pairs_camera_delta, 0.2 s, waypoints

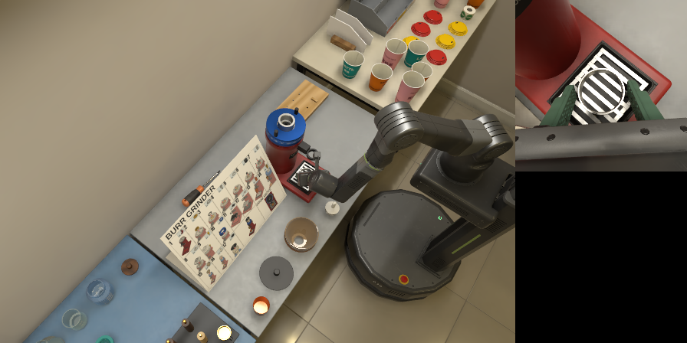R 192 13 1579, -11 -12 99, 99 -11 10, 64. Base. Camera 1450, 3 -47 -88

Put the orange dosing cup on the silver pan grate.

position x=+1 y=+1 z=-13 rotation rx=+0.0 ry=-0.1 rz=+0.1
